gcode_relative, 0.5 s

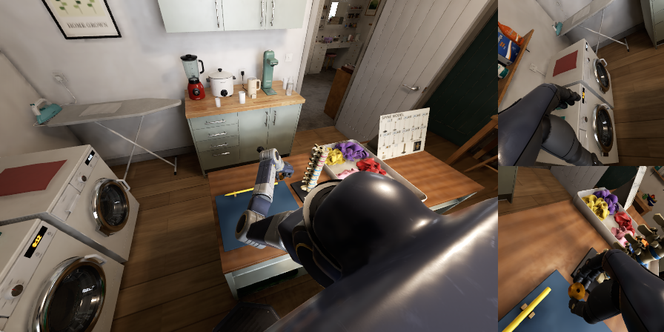R 434 -564 961, 0 0 -100, -13 -99 0, 21, tips 15 28 124, 23 65 125, 6 64 125, -10 41 57, -22 41 51. L 494 348 1363, 0 0 -100, -100 0 0, 96, tips 15 12 123, 21 -106 124, 4 -106 125, -13 -107 122, -28 -104 102. Base. Head -40 45. Camera 94 -52 1627, 54 -46 -70, -64 -76 0

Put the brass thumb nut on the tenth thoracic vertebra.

T1 G91 G1 X-10.2 Y-16.4 Z50.6 A0.1 B0.1 C20.0 S6.5
